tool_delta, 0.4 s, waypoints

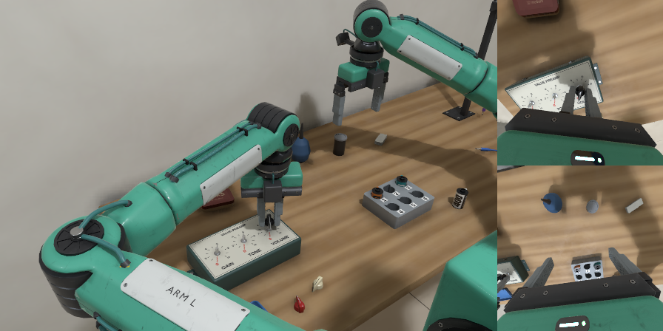R 248 496 928, 0 100 0, 83 0 56, 110. L 42 600 681, 0 100 0, 100 0 6, 19. Camera 673, 0 57 82, 100 0 0

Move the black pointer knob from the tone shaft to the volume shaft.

R500500500500500500500 L500500505500500500481
